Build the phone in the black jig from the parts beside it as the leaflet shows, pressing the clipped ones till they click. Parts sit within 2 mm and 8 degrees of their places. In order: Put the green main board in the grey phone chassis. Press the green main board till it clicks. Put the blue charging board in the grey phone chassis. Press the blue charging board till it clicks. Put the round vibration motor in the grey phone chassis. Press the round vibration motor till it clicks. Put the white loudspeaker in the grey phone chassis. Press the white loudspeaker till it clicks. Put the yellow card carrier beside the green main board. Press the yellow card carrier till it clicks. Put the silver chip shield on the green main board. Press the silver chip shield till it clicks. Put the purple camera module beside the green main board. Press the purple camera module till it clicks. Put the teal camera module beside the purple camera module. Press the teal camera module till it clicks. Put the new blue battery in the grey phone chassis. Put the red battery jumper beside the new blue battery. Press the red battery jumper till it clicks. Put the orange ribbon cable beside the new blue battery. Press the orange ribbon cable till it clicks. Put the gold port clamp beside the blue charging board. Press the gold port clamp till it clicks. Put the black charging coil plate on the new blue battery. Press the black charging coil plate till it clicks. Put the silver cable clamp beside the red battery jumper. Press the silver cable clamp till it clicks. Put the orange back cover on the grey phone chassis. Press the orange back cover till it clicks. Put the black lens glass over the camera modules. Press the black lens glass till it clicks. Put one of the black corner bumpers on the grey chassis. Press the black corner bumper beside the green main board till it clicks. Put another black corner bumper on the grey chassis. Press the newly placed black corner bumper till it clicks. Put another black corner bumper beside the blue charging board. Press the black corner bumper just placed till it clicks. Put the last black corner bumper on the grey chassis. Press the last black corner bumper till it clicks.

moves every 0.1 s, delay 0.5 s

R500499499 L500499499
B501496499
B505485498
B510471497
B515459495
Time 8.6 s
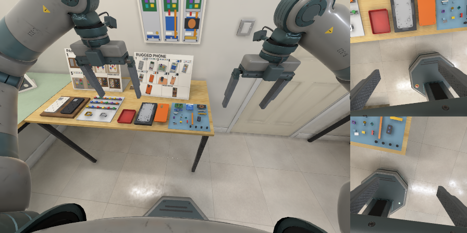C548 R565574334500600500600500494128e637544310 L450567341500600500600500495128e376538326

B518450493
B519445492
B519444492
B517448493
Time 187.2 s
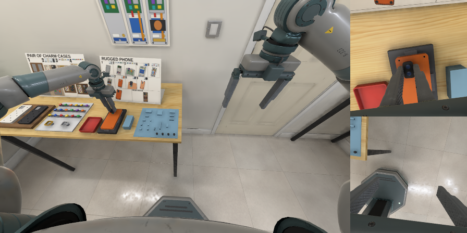C548 R565574334500600500600500494128e637544310 L402632386500600500600500494022e360552312

L501503499
L501501499501500500515
L500499499501500500506
L500499499
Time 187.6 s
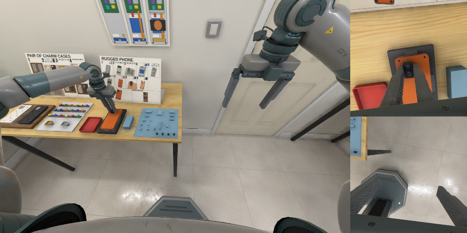C548 R565574334500600500600500494128e637544310 L401634386500600500600500495021e361553312

L500499499500500500500
L501498499
L501495499
L501491499
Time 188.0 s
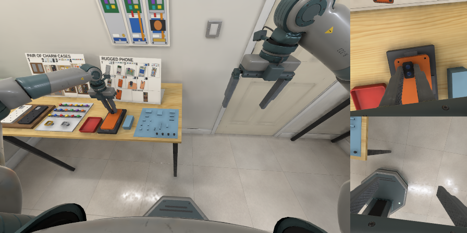C548 R565574334500600500600500494128e637544310 L402635386500600500600500495028e360554312

hold
L500494499
hold
L500498500500500500473
hold
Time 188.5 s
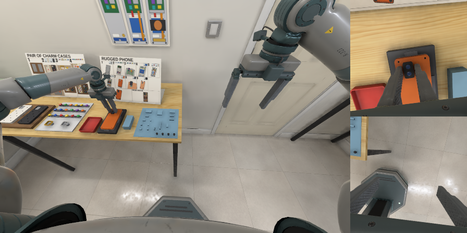C548 R565574334500600500600500494128e637544310 L402634386500600500600500495027e360553312

hold
hold
hold
L501502499
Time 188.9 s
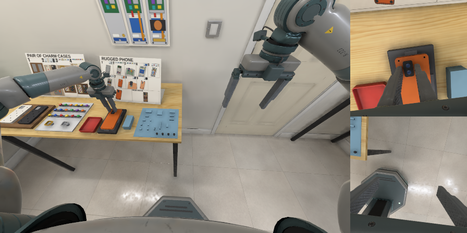C548 R565574334500600500600500494128e637544310 L402633386500600500600500495027e360553312

L501505499
L500508499
L500508499
hold
hold
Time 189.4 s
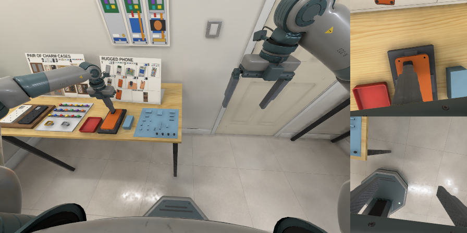C548 R565574334500600500600500494128e637544310 L402633386500600500600500495000e360553312

L500503499
L500500498
hold
hold
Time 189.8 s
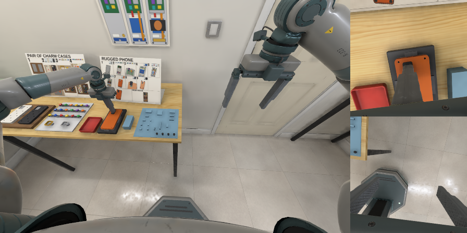C548 R565574334500600500600500494128e637544310 L401635386500600501600500495000e360554312

hold
L500496499
L502491498
L509484494
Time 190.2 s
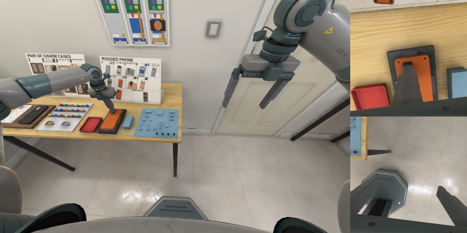C548 R565574334500600500600500494128e637544310 L402634386500600500600500495000e361554312

L520479489500500500519
L535480481
L546483475e506491508
L554488471
L558492469
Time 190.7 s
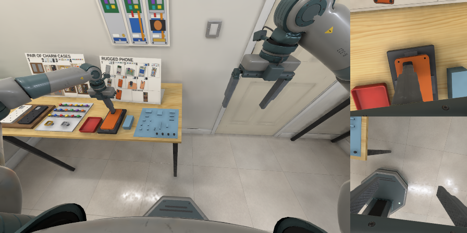C548 R565574334500600500600500494128e637544310 L402633386500600500600500495000e360553311

L559496468
L559498468
L559500468
L559502468e525501524
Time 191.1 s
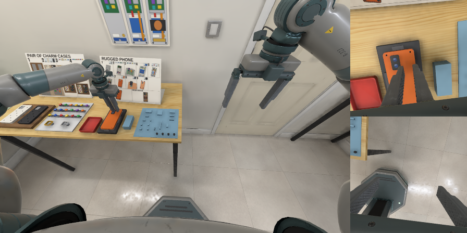C548 R565574334500600500600500494128e637544310 L413627380500600501600500495019e361550313

L559504468e528501525
L559505468e532501527
L559507468
L558510468
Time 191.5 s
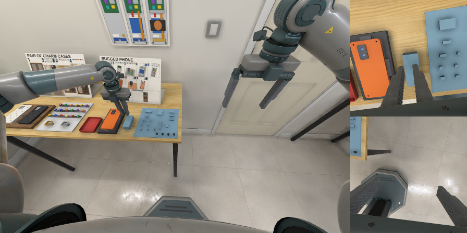C548 R565574334500600500600500494128e637544310 L433626369499600501600501495019e367550318

L554514470
L549517472
L537519479
L525518485500501499500
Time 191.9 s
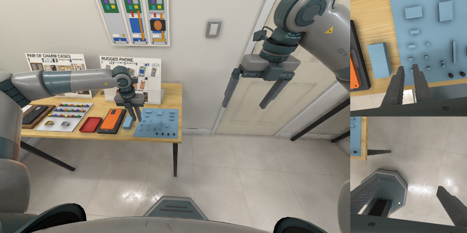C548 R565574334500600500600500494128e637544310 L453627359499600501600501495019e377550327

L513513492
hold
hold
hold
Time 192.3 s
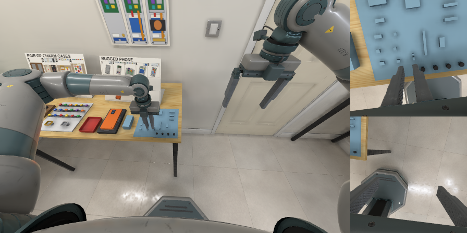C548 R565574334500600500600500494128e637544310 L470632349499600500600501495019e389554335

hold
hold
L499499500
L498500500
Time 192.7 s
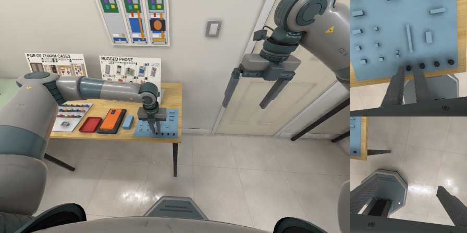C548 R565574334500600500600500494128e637544310 L475636346500600500600500494019e392557336

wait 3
L499504499
L499508498
L500509498
L500506498
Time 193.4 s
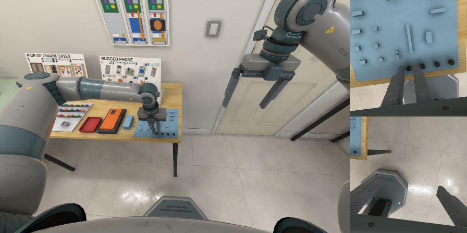C548 R565574334500600500600500494128e637544310 L475637347500600500600500494019e391557336

L500503499
hold
hold
L500499499500500500496
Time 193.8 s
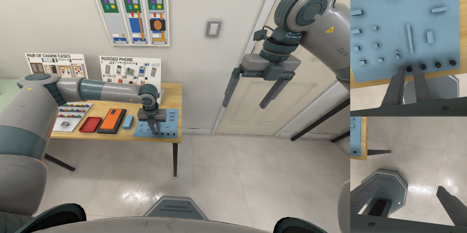C548 R565574334500600500600500494128e637544310 L475639347500600500600500494019e391558336

hold
L500499499500500500496
hold
L499499499500500500497
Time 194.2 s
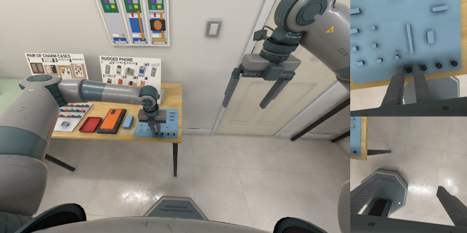C548 R565574334500600500600500494128e637544310 L475640347500600500600500494019e391559336

hold
hold
L500496499
L500492499
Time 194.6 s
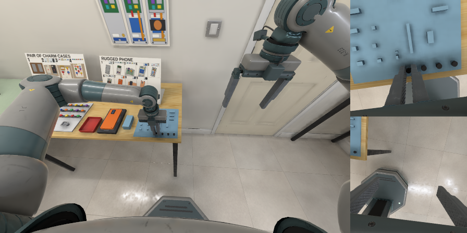C548 R565574334500600500600500494128e637544310 L475640346500600500600500494011e392559336

L500488499
L498486500
L490483505
L478479511
L463479520e472484484
L451480526e464484478
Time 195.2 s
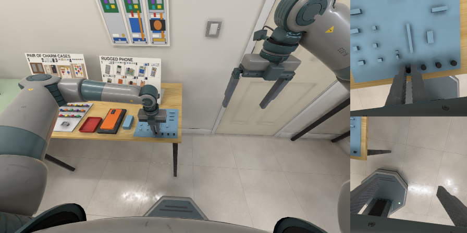C548 R565574334500600500600500494128e637544310 L475638346500600500600500494011e392558336

L443483531
L440487532
L439489533
L439491533
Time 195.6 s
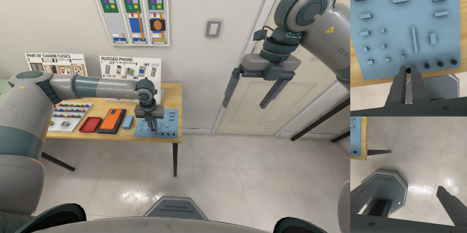C548 R565574334500600500600500494128e637544310 L469632350500600500600500494011e386554333

L439493533
L439494533
L438496533e483497484
L438498534e486498487
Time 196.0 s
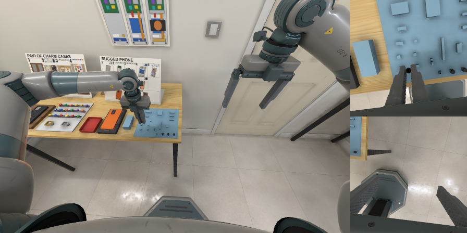C548 R565574334500600500600500494128e637544310 L450627361501600500600499494011e373551324

L438500534501499501500e490499490
L439502533e493502493
L442505532e497503497
L446509530
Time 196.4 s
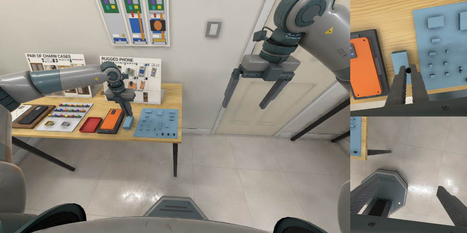C548 R565574334500600500600500494128e637544310 L429626372501600499600499494011e365550317

L458513523
L471516515
L485512508
hold
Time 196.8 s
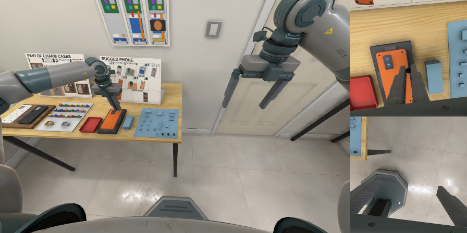C548 R565574334500600500600500494128e637544310 L409626384501600499600499495011e362550313

hold
hold
hold
hold
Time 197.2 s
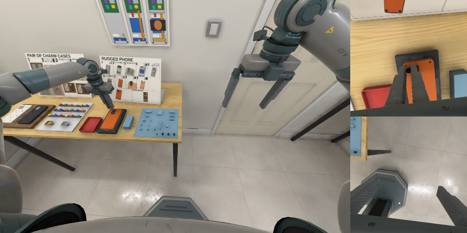C548 R565574334500600500600500494128e637544310 L397631391501600500600499495011e362552313

L502499499
hold
hold
hold
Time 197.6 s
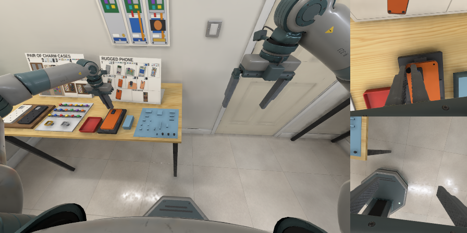C548 R565574334500600500600500494128e637544310 L397631391500600500600500495011e362552314

hold
L501501499
L501503499
L501504499
L500504499
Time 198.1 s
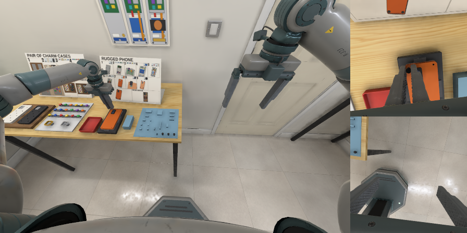C548 R565574334500600500600500494128e637544310 L397632391500600500600500495011e362552314

L500504499
L500503499
L501502499
hold
hold
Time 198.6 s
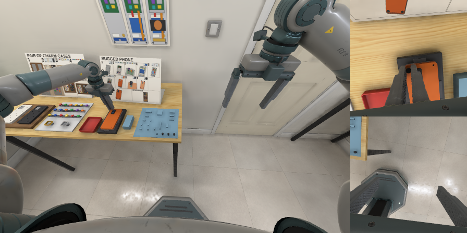C548 R565574334500600500600500494128e637544310 L397633391500600500600500495011e362553314

hold
hold
L501499499500500500495
hold
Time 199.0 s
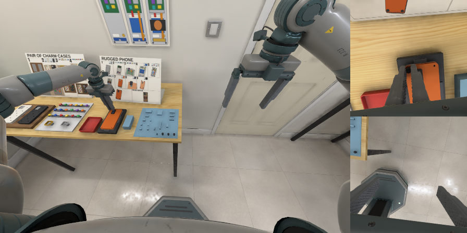C548 R565574334500600500600500494128e637544310 L397634391500600500600500495011e363553314

hold
L501499499500500500515
L501499499500500500506
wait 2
L500498499
L500494499
L500490499
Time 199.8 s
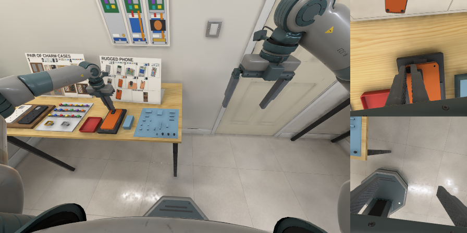C548 R565574334500600500600500494128e637544310 L397634391500600500600500495025e363553314

L500490499
hold
hold
hold
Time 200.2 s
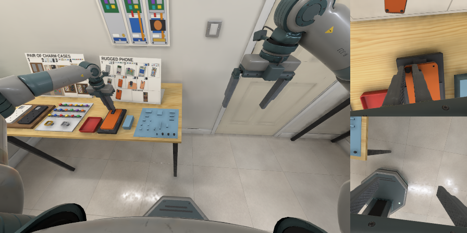C548 R565574334500600500600500494128e637544310 L397634391500600500600500495017e363553314

L501499499500500500483
hold
hold
hold
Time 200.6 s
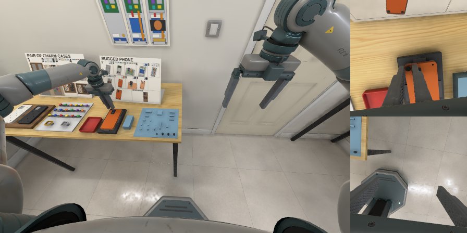C548 R565574334500600500600500494128e637544310 L397632391500600500600500495017e362552314

L500500499
L500503499
L500506499
L500508499
L501507499
hold
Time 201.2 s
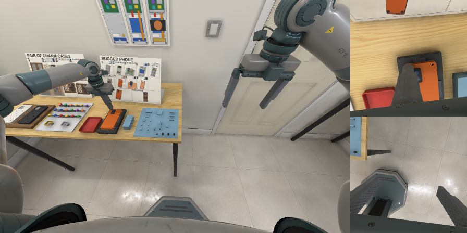C548 R565574334500600500600500494128e637544310 L397632391500600500600500495000e362552314

L500503499
L500501499
L500500499
hold
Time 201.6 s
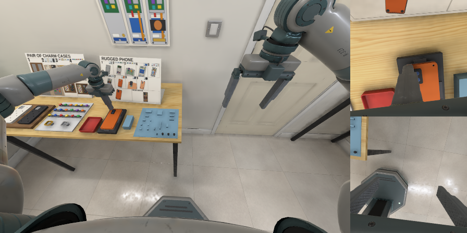C548 R565574334500600500600500494128e637544310 L397634391500600500600500495000e363553314

hold
L500495499
L502490498
L510484494
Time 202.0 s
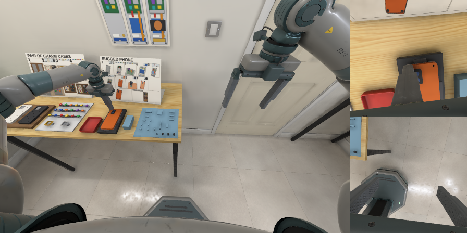C548 R565574334500600500600500494128e637544310 L397634391500600500600500495000e363553314

L521480488500500500519
L536481480
L548484474e503492504
L556489471e508494508
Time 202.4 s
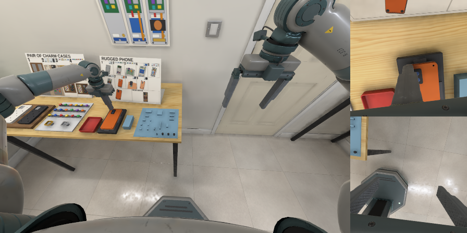C548 R565574334500600500600500494128e637544310 L397633391500600500600500495000e363553314

L559493469e510494510
L561496468
L561497468
L561499467
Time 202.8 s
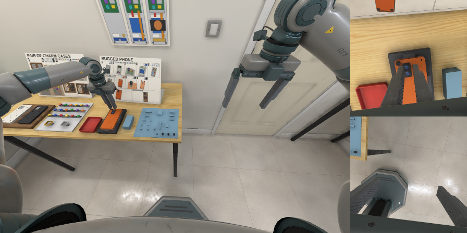C548 R565574334500600500600500494128e637544310 L407627386500600500600500495019e362550314

L561501467
L560503467
L560503468500501499500
L560505468e533502526
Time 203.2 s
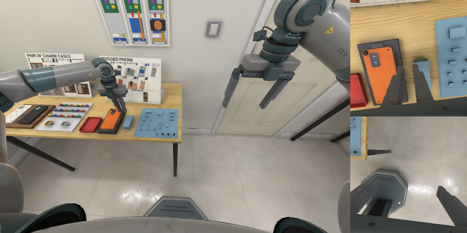C548 R565574334500600500600500494128e637544310 L427625376499600500600501495019e366549317

L560506468
L560508468
L559510468
L557514469
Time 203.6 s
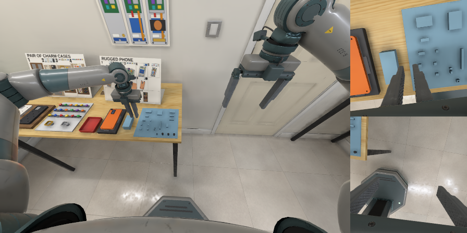C548 R565574334500600500600500494128e637544310 L447626365499600500600501495019e373550324

L551517472
L539518478
L526518485
L514512492
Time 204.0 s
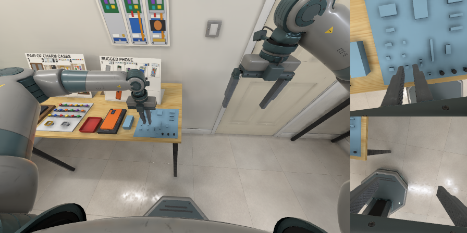C548 R565574334500600500600500494128e637544310 L467629355499600500600501495019e386551333

hold
hold
hold
hold
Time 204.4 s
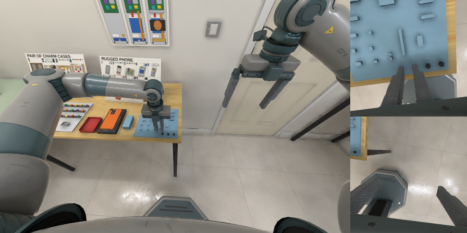C548 R565574334500600500600500494128e637544310 L482635347499600500600501494019e398556339

hold
hold
L498500499
hold
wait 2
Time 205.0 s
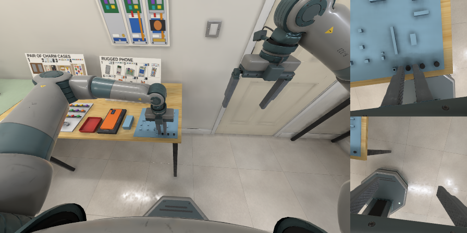C548 R565574334500600500600500494128e637544310 L483637346500600500600500494019e400557340

hold
L499504499
L499508499
L499509499
L500507499
hold
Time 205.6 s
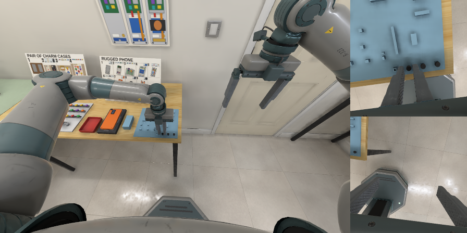C548 R565574334500600500600500494128e637544310 L483637346500600500600500494019e399558340

L500501499
hold
L499499499500500500496
hold
